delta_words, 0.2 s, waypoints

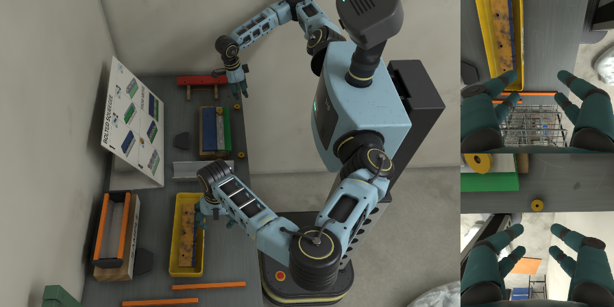R 53 1023 1093, 26 96 1, -5 0 100, 36, tips 19 -26 131, 19 26 131, -19 26 131, -19 -26 131. L -31 950 487, 0 100 0, 100 0 5, 54, tips 19 35 131, 19 -35 131, -19 -35 130, -19 34 131. Base. Camera 1125, 1 80 61, 100 -1 0

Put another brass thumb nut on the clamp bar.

R right 0 tipaway 0 close 1t500500500i500500500m500500500 L right 0t500500500i500501501m500500500r500500500 B500500500
